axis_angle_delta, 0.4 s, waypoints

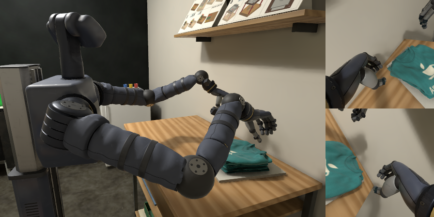R 721 -106 993, 44 -9 -89, 78 53 33, 30, tips 15 24 124, 21 69 125, 4 70 125, -13 70 122, -28 72 109. L 722 168 1003, 9 -17 -98, -94 31 -14, 30, tips 15 -24 124, 21 -69 125, 4 -69 125, -13 -70 122, -28 -72 109. Base. Camera 204 -758 1300, 19 95 -26, 98 -20 -1

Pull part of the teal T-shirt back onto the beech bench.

right position: -2.0 1.5 -1.0; rotation: 0.57 0.77 -0.29 13.0; gripper: 3.0; thumb: 0.0 0.0 0.0; index: 0.0 0.0 0.0; middle: 0.0 0.0 0.0; ring: 0.0 0.0 0.0; little: 0.0 0.0 0.0
left position: 0.0 0.0 0.0; gripper: 3.0; thumb: 0.0 0.0 0.0; index: 0.0 0.0 0.0; middle: 0.0 0.0 0.0; ring: 0.0 0.1 0.0; little: 0.0 0.0 0.0
base: 0.0 0.0 0.0
